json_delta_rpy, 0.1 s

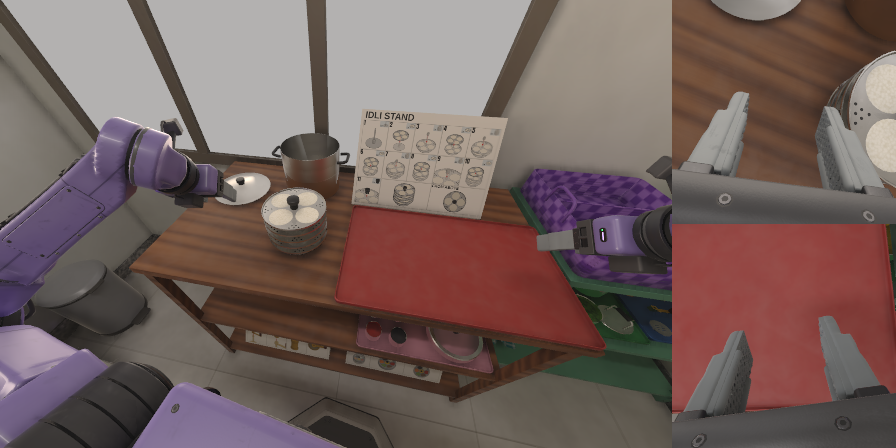R 490 -287 980, 56 12 -82, 20 -98 0, 54. L 435 396 975, 58 20 -79, 31 -95 0, 54. Base. Head 17 45. Camera 128 25 1285, 68 21 -71, 29 -96 0

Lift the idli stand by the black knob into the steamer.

{"right": {"position": {"x": -0.1, "y": -0.4, "z": -0.1}}, "base": {"forward": 0.0, "left": 0.0, "turn_left": -2.9}}
